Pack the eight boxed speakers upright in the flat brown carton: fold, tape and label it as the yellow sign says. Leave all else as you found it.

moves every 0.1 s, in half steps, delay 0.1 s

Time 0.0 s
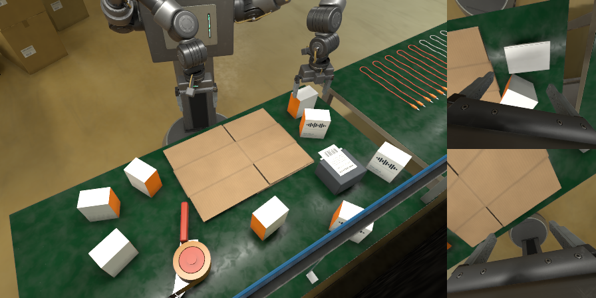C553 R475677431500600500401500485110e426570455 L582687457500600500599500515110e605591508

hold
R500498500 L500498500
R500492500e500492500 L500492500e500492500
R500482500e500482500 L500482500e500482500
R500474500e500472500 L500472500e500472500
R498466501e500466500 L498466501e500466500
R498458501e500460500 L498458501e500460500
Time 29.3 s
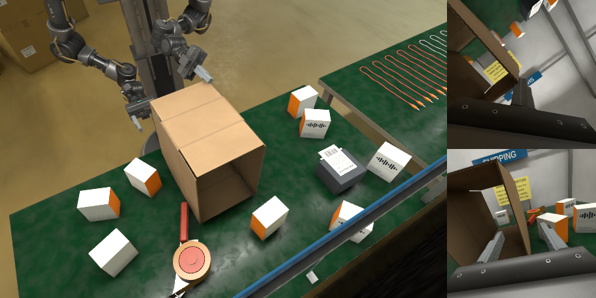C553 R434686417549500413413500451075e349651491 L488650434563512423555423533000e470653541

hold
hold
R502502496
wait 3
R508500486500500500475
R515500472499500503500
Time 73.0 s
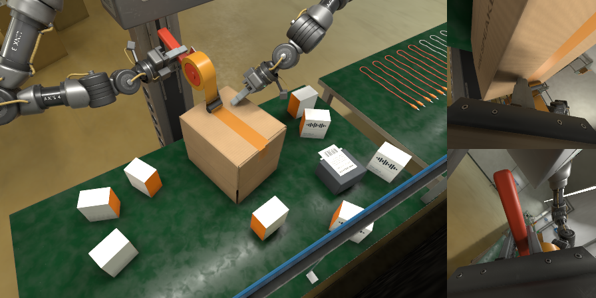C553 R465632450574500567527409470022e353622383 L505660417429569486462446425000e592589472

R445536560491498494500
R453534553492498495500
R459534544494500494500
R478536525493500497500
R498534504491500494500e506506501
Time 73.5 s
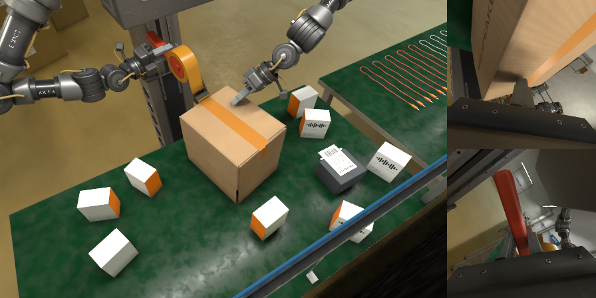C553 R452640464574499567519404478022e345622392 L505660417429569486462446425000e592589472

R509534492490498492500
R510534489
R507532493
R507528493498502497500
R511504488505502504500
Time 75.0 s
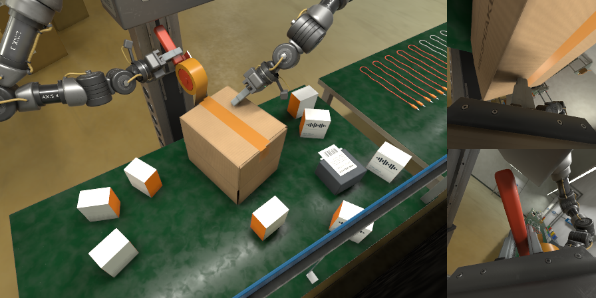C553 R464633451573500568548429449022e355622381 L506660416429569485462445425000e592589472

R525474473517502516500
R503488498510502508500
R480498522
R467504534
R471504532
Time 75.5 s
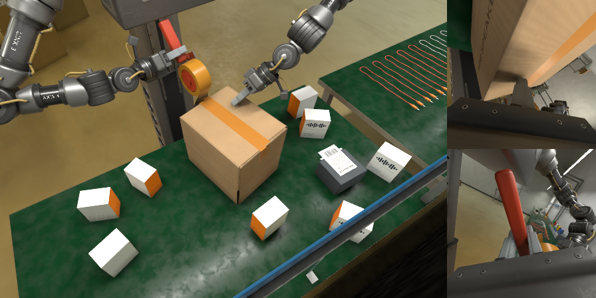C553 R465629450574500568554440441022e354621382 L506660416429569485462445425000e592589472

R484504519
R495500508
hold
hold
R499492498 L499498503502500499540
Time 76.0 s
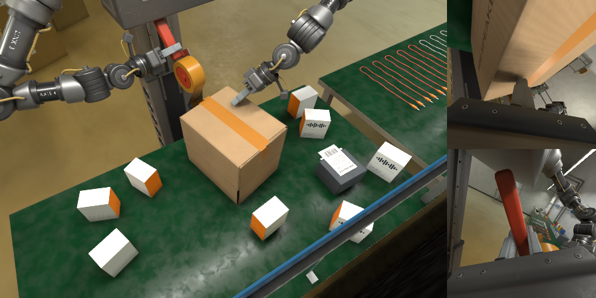C553 R462630453574500568554440441022e352621383 L506660416429569485462445425000e592589472

R497486492500498500500 L501488502502500499540
R489484474502492511500 L510474505504492507540
R479486454506484522500 L522468512508482516540
R468486426508478532500 L539480521512470528540
R461482402514476538500 L554498526517460534526
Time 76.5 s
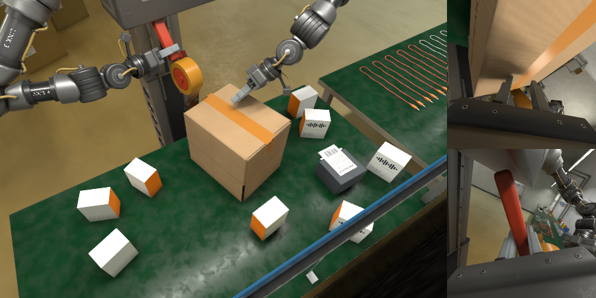C553 R459629447569508572564446445023e352612375 L508655417426565482472446421051e596589481

R459484384514480541500 L562516525520454540500
R465490378513486539500 L563528522520454540500
R472506379504490537500 L561544514520454537500
R482516377496492535500 L557558509522452536500
R500524378488492533500e537468461 L547578504526454534500
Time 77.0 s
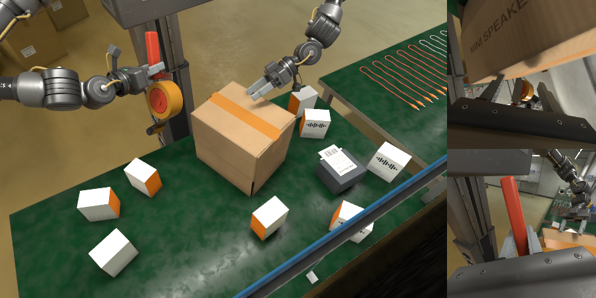C553 R449628420554525581584473453022e350593364 L522657423418541462521460411068e597598505

R517534376482494532500e558478453 L540606501526454531500
R509496506502502496500e494502506 L509504495500500500500
R502482553509504485500
hold
R497494502
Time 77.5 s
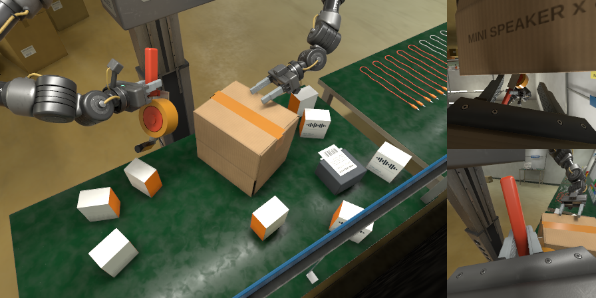C553 R450630412551530581586479454022e351592363 L525657422416531456536472411069e596600508

hold
hold
hold
L502508499500500496497
hold
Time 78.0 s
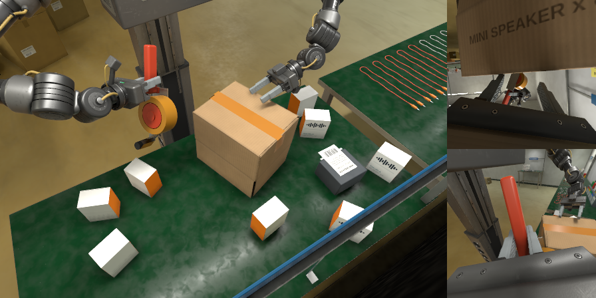C553 R449630412551530581586479454022e351591363 L524657422416532455536470412070e596600508

R502496496 L502500499
R505496490497500499500 L503488498498500497504
R509514469488498507500 L502472499
R513540449476498515500 L499458498
R518564430469496519500 L498462501
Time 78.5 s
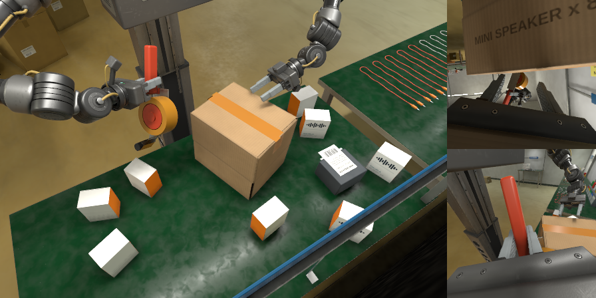C553 R450632408549535580587480455022e354591360 L525654422417533455535469412071e597597509

R520580419467496518500 L500476504
R522586414467496518500 L507494519508490505500
R521588412466496517500 L516510537516476511500
R522586414463494516500 L524534565522464517500
R521586416461492517500 L528558579523460519500
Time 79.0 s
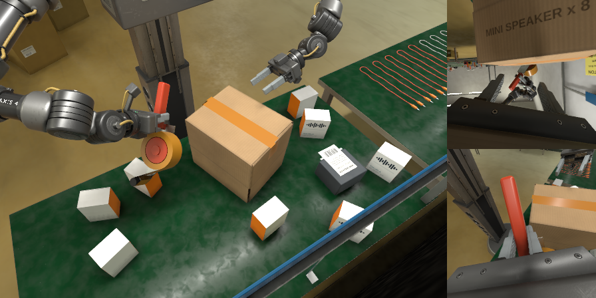C553 R455652388539561569591483463022e370594354 L527651427421533449545477414070e597596520

R521586416458492516500 L524584572520460521500
R522588414457490515500e576502479 L515602547515462521500
R520590407456488516500e578502482 L504618518508472516500
R521588405456488516500e579504487 L498618497502482511500
R519586406456486513500e577508492 L493608485499490506500
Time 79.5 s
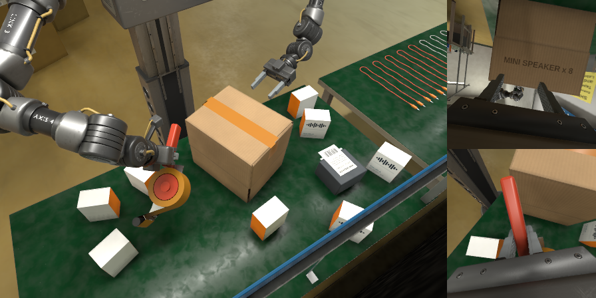C553 R460674367524585547596486477022e390596349 L531674439433529432571497429070e589609530

R518584407458484512500e578510497 L492590486499494503500
R516582408458484512500e580512500 L492562491
R515580406461484513500 L494536494
R517580405461482513500 L496516498
R515578406461482513500
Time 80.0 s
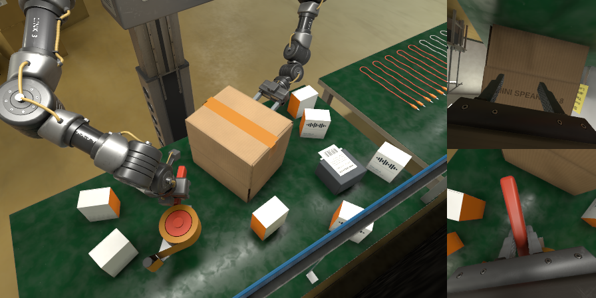C553 R464695344509597520599492494022e411599350 L529691436435527429573498432070e583619525

R512574420465482512500 L500500500
R507566439473486510500
R505548466482492504500
R502530485
R500520496
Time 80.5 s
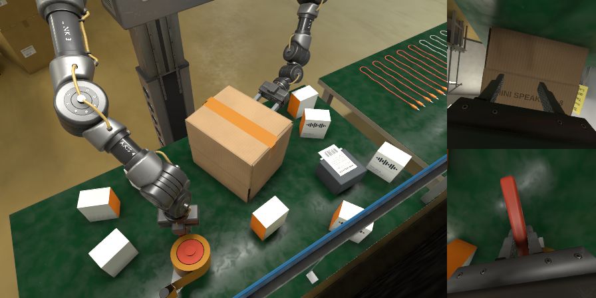C553 R467710329500600501600500507022e426605356 L529692436435528429573498432070e583619525

R499520498497500499500
R500522500
R502526499
R502524499
R499522498497500499520
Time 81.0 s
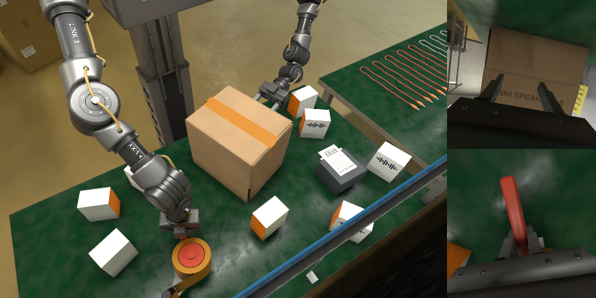C553 R467716328500600501600500507022e431609359 L529691436435528429573498432070e583619525

R500518500
hold
hold
hold
hold
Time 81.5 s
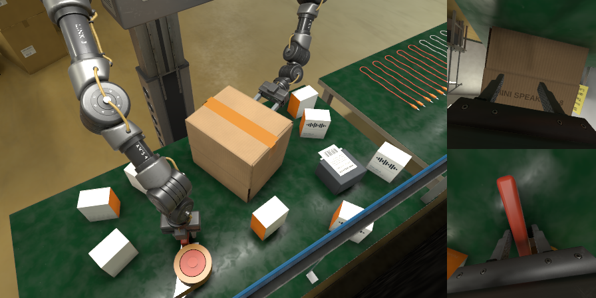C553 R467719328500600500600500507042e432610361 L529691436435528429573498432070e583619525

R500502500500500500500
hold
hold
R500498500
hold
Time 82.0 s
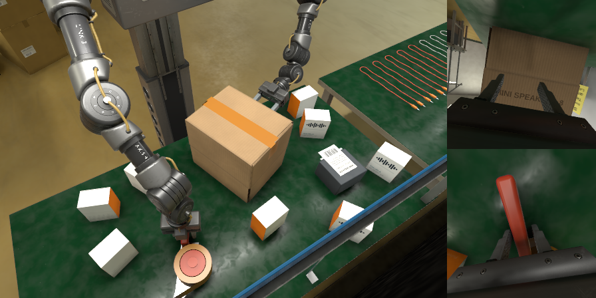C553 R467719328500600500600500507042e432610361 L529691436435528429573498432070e583619525

R500492500
R500484500
R500458500
R499432503
R499414517510500496500
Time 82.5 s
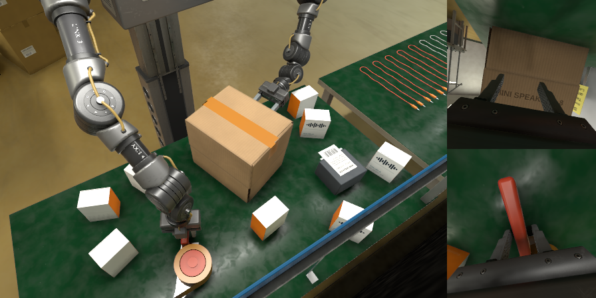C553 R467714328500600499600500507042e426605356 L529692436435528429573498432070e583619525

R500412538520500495500
R500436561535502488500
R505464580548504482528
R509486584555506478500
R518490583555510475500
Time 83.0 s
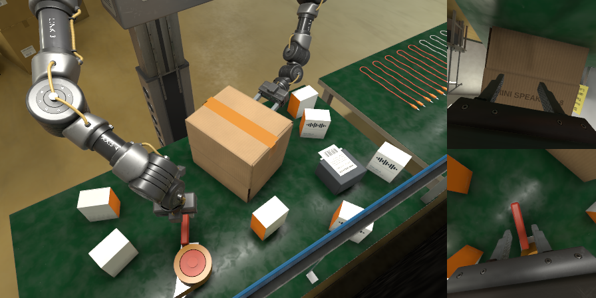C553 R468698341510597524599489504046e415601351 L529691436435528429573498432070e583619525

R526490576554514476500
R532484567554518476500
R541476559553522479500
R546472556551526480500
R545470557549528484500
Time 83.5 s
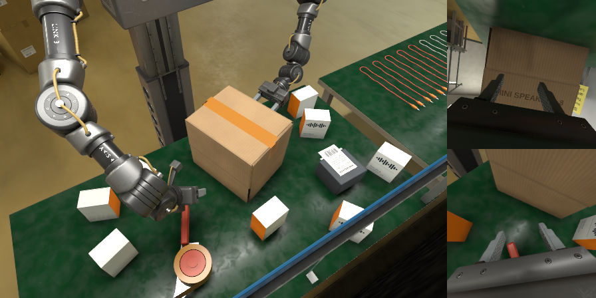C553 R475694358534573560594473480070e419607355 L529691436435528429573498432070e583619525

R539470563549530488500e483532515
R532472574550532493500e452544518
R523472582548532498500
R515478589549532503500
R512484587548530506500
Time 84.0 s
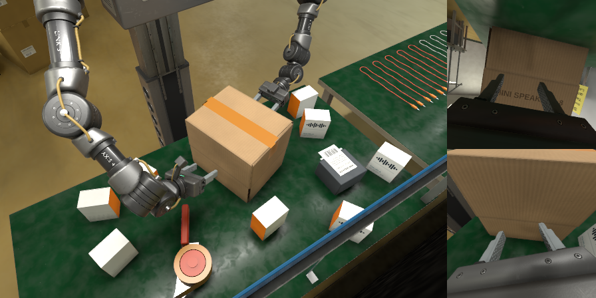C553 R484687376556542572582482446070e408620362 L529691436435528429573498432070e583619525

R510506576538522505500
R510526557524514504500
R510532536511506503500
R507528519
R503516505
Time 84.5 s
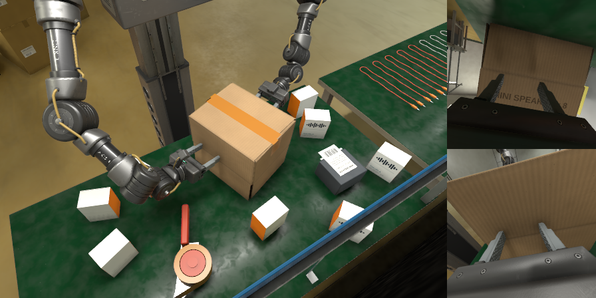C553 R487690390565527571574500433070e404629371 L529691436435528429573498432070e583619525

R501506502500500500500
hold
hold
hold
R498498501 L494500494
R498498504 L486498490501500502500
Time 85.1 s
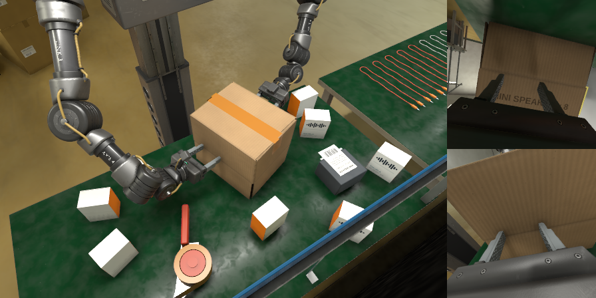C553 R487691391565527571574500433070e404630371 L529691436435528429573498432070e583619524

R500498507 L476496480500500504500
R503498508500502500500 L473496475500500504500
L476498477e495510477
R502498503500500500500 L486498485
R506490506 L488488489
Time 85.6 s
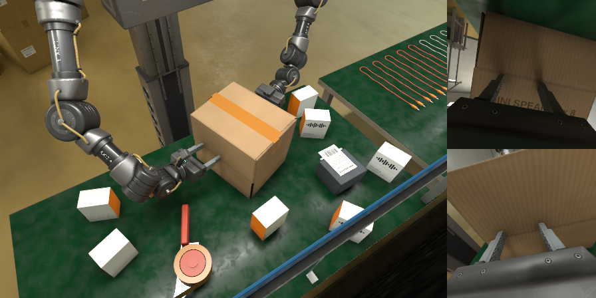C553 R486691391566527570573500432070e402630372 L524691432434527429573500432070e582621521

R507476507498498497500 L492476491496500498500
R508462509489500486500 L492460491487500487500
R506454510480500475500 L492450491476500477500
R508456509472500466500 L492452491468500468500
R509462506467500462500 L494460490465500466500
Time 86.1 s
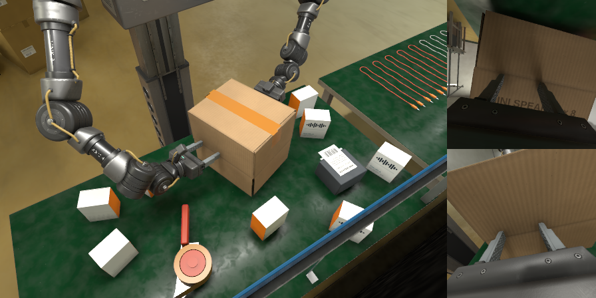C553 R486684391568527568572486433070e393630373 L524684431437527427572486433070e584617524

R510470505465500463500 L497470488465500463500
R512476504467500462500 L498476485465502463500
R513484502467500462500 L498480482463502464500
R511486503467500462500 L498484482463502464500
R512482500465502463500 L497480480463502464500
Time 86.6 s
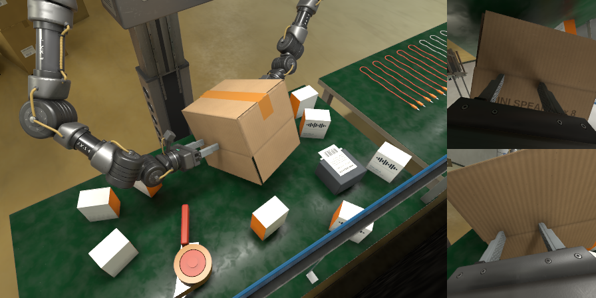C553 R487678389576523560561446443070e384630375 L525678430445523420561446443070e584617527

R512474500464502461500 L499474479463502464500e502502487
R513466499465502463500 L501464478463504464500e504498488
R515462498464500461500 L501460476463504464500e505498490
R514472496465500463500 L503470475463504464500e498506489
R514488496465500463500 L501486476465504466500e494514483
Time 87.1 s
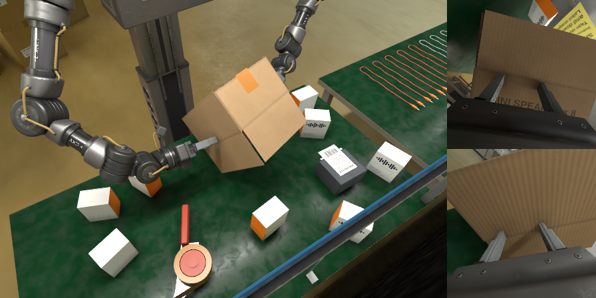C553 R488671386584515553538415464070e379630376 L527671426449514415538415463070e585616526

R514498496467498462500 L503496475465506466500e491516475
R516500495467494462500 L502498473464510468500
R517498494468490463500 L502498473464514468500
R517498494467488466500 L502498473464518468500
R518498496467484466500 L502498473466520467500
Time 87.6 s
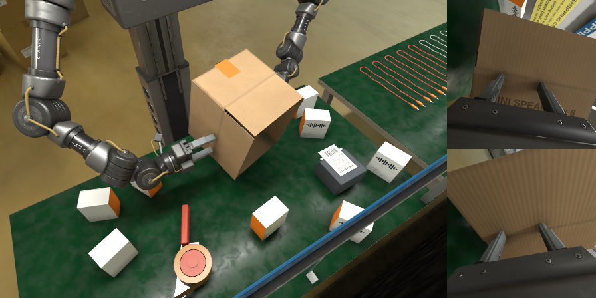C553 R490670383585503553510401491070e384629373 L530670422445503417510401491070e583619520

R517498497466484467500 L502498473467520466500
R516498495467484469500 L502498473468520468500
R516498495465484470500 L499498472469522465500
R517498494464482473500 L499498472471522464500
R516498495463482474500 L500496474471520464500
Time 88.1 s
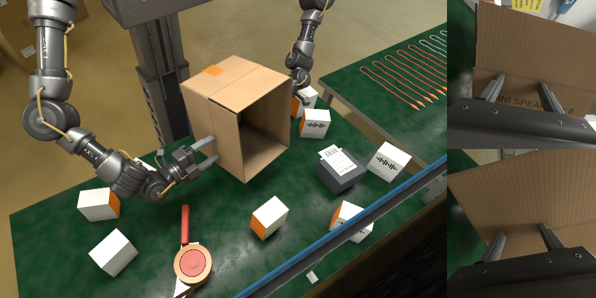C553 R492670379577498564482404519070e397623365 L532670417431498428482403519070e585618509

R516498495461484475500 L501498476471518464500
R514502496461486475500 L500502477471518461500
R511526495459486476500 L498526478473518460500
R511548495459486479500 L498546478475518459500
R511540495457488480500 L499540479475516459500
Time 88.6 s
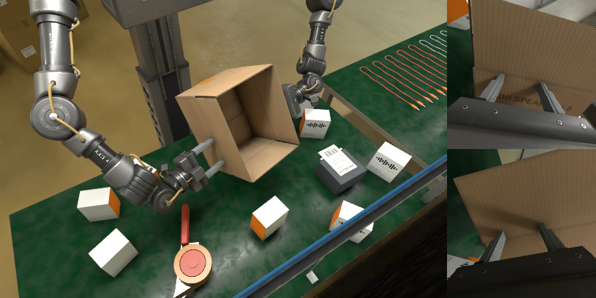C553 R493674376569506572459421546070e408617360 L534674413421505439459421546070e586615497

R514518496456488478500 L501516478474514457500
R511504498456490478500 L497504480474512457500
R509504499456492478500 L497504483474512457500
R508510502457494477500 L495508484470508460500e508472464
R510514501457496472500 L495514484467504462500
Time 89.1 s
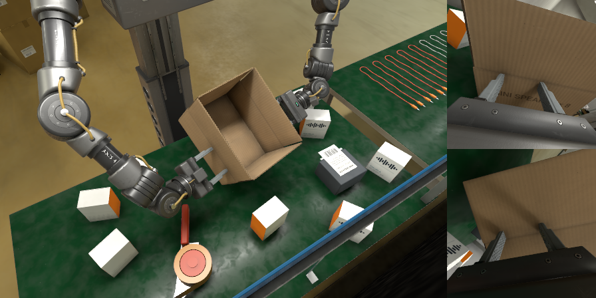C553 R494678373566521572443452566070e409611356 L536678410419521445443451566070e589607488

R511522503460498470500 L493522485465502466500
R510526505461500468500 L494526487463502467500
R510538508464500468500 L494536490464500468500
R508542509470500471500 L490542492469500472500
R508542509481500481500 L491540494480500482500
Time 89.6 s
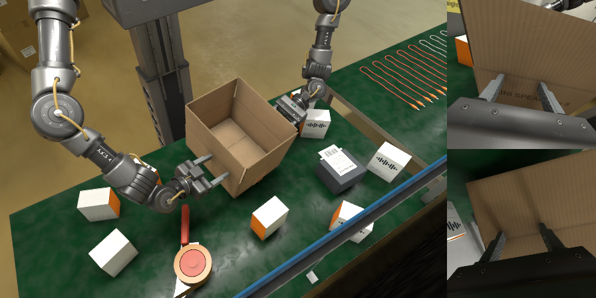C553 R494685372571527565435491575070e407615358 L536685408425526439435491576070e586611486

R508532509490500492500 L491530494490500492500
R506518506 L496516498
R501506502 L500506500
R496502498 L506502506
R494500494 L510500508
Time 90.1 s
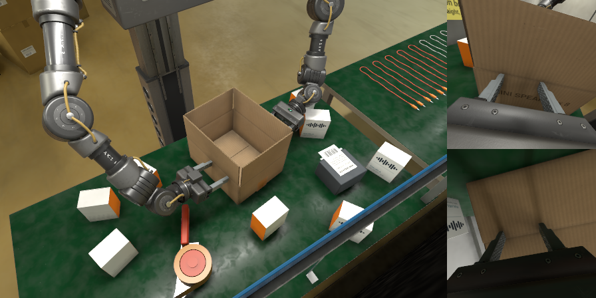C553 R494691372573527563435500576070e408618361 L536691408427526437435500576070e584615486

R494500494500500500500
hold
R499500498 L500500500
hold
hold
R500492500500500500520 L500492500500500500520
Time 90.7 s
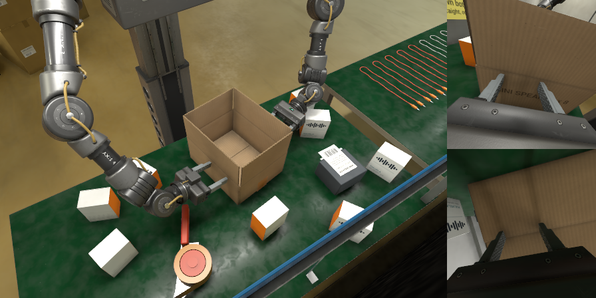C553 R493691371573527563435500576070e408618361 L538691409427527437435500576070e584614487

R501480497 L501484502500498500500
R500456481 L505472504505490504500
R502432466 L508468509514482510500
R508408448494498506500 L517472516525472517500
R515396441491498512500 L523480521533462522500
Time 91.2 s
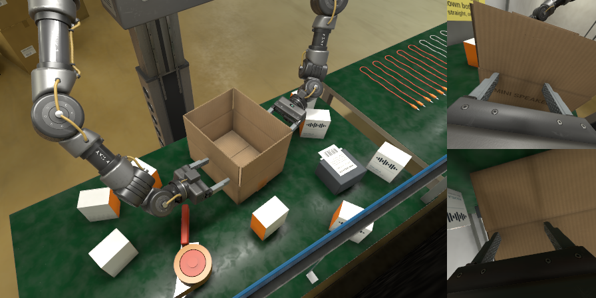C553 R494681366573527563435500576090e404608354 L539685410431527433429492570090e589609492

R528388443488498519500 L527488528536458525500
R536390452487496520500 L530492533536458525500
R547390462485496521500e528402466 L534496536535458526500e517478553
R553392472485498521500 L535498537534458524500
R562392478487498520500 L534498540534458524500
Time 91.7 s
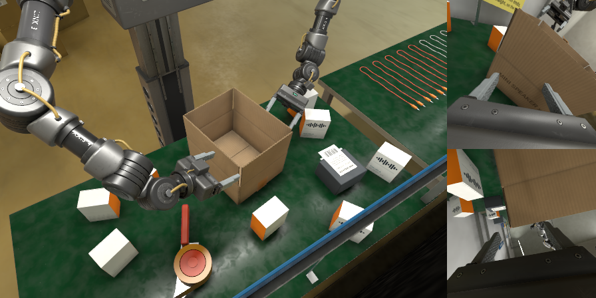C553 R502654354566545560433498574090e408584344 L546683418451537422415459534090e594603506

R566392481486498518500 L532498541536458525500
R568392484486498518500 L534500543536458525500
R569392486486500518500 L535500542536458525500
R568392484487502520500 L534500543536456525500
R564394482485502521500 L532498541534458524500
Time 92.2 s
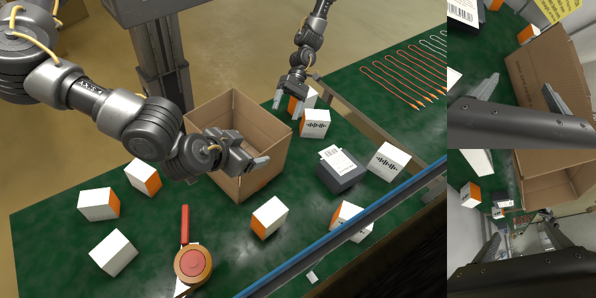C553 R518627349556562554433496574090e425560344 L555683428470554421423438487090e597596518

R561390477482502520500 L531500542534458524500e510468527
R557392474480502522500 L532502544536458525500e510466520
R550398471476506522500 L530500545536458525500e509466518
R540412470473506521500 L530500545536458525500e509464515
R524444478476506517500 L528500546536458525500
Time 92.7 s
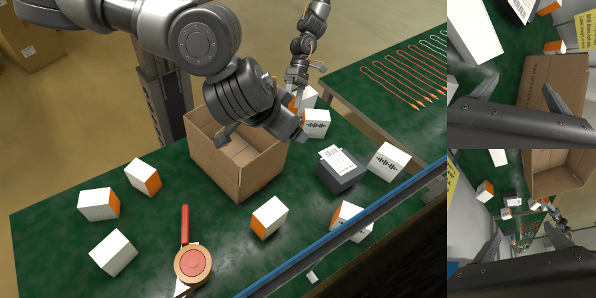C553 R532601343545580541437496577090e448536356 L562683439484572432449435443090e599588524

R510472486481506512500 L528498546536458525500
L528498546536458525500
L527498544536458525500
R496502498 L527498547536456525500
L528500549536458525500
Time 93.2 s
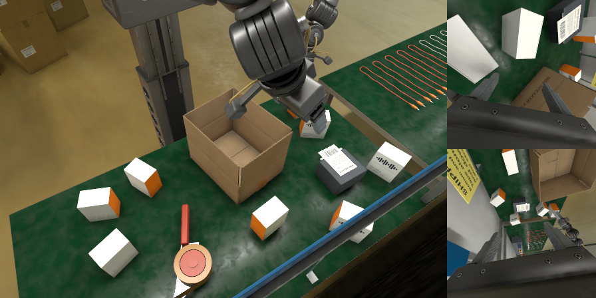C553 R534595340540586531439500579090e452531360 L570683450489587453489452413090e601580526

L526500550536458525500
L526500550537458526500
L523502545537458526500
R499500498 L520504540536458525500e506486475
L516512533532462520500
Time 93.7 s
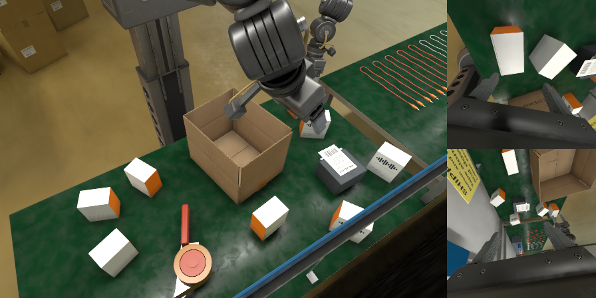C553 R534595341540586531439500579090e452531360 L576683462482595476530482406090e602576524

L511520526525470517500
L506526517515484509500
L503524508
L501514502
L500504500500500500500
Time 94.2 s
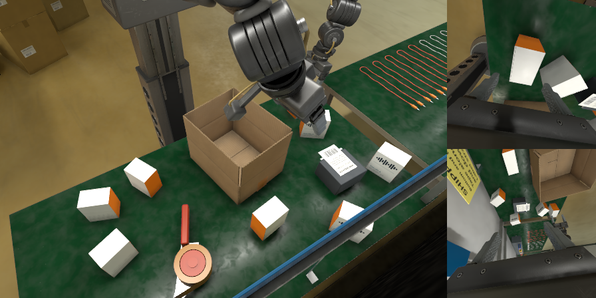C553 R534595341540586531439500579090e452531360 L578688467476596487547500412090e602578520

hold
hold
hold
L500512500500500500492
L502524499
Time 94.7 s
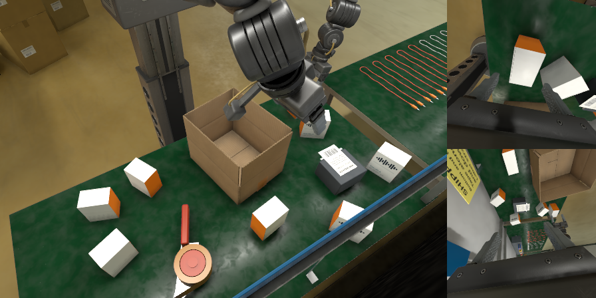C553 R534595340540586531439500579090e452531360 L578688467476596487547500412090e602578520

L501540497
L501546497
L501544497
L502532499500498500474
L500518500
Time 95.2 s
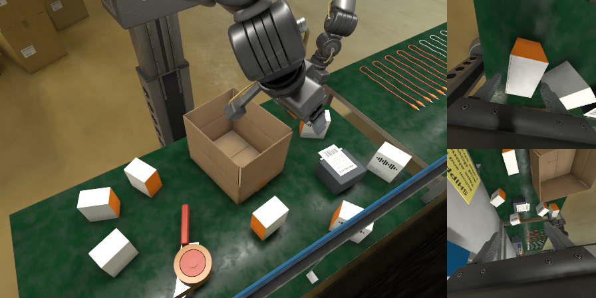C553 R534596340540586531439500579090e452531360 L579698466475596487547500412076e601584516

hold
hold
hold
L499502498500500500497
hold
hold
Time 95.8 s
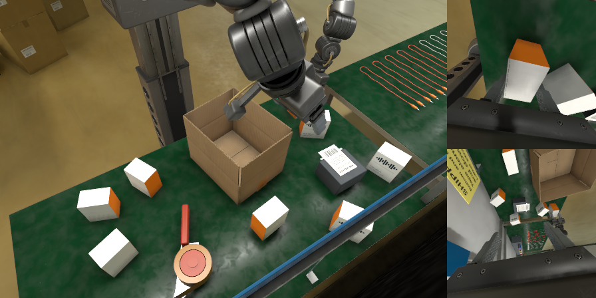C553 R534595341540586531439500579090e452531360 L579699466475596487548500412059e601585516

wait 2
L497500499
L497494499
L497482499
L493454493499498498500
L482426483499496498500e509458511
L466408464501494497500
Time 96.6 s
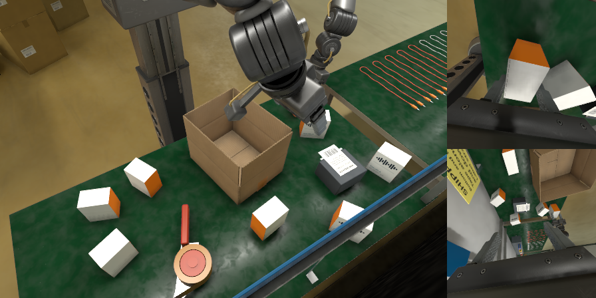C553 R534596340540586531439500579090e452531360 L577691465476596486549500413059e602580518

L451400451501492497500
L440402441501492497500
L437404436501492497500
L436406434501494497500e505462431
L438408435501494497500e501454417
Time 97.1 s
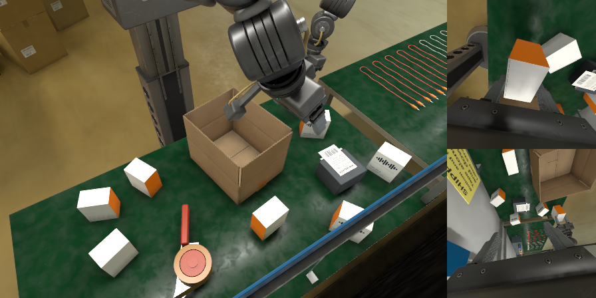C553 R534595340540586531439500579090e452531360 L563667451480597485554498416059e604571508

L437410433502494499500
L436410431502494499500
L436408431500494500500
L438408430500494500500
L440408429500494500500e472430409
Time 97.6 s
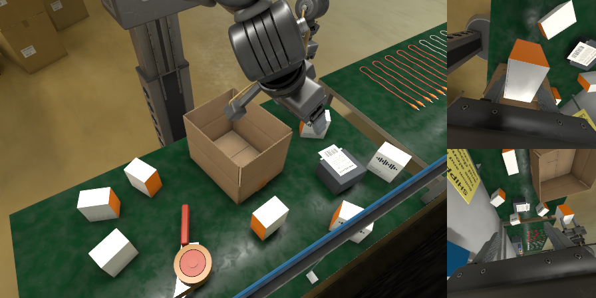C553 R534596340540586531439500579090e452531361 L548645434482597485559498419059e601557486

L441408428500494500500e464428412
L441408428500494500500e455426415
L440410426e453428423
L442408425500496500500
L443408427500496500500
